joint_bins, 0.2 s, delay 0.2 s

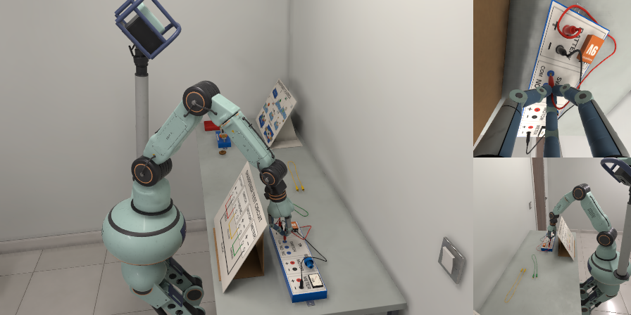R joints 30 25 107 14 33 -30, 441 -247 90, 16 -2 -99, 97 -18 17, 0, tips 0 -9 146, 7 4 146, -6 2 147. Torso joints 279. Base. Camera 150 -1453 1054, 9 88 -47, 99 -13 -4

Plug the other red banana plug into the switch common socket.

128 130 127 128 127 127 0 128 128 128 128 128 128 128 128 128 128 128 128 128
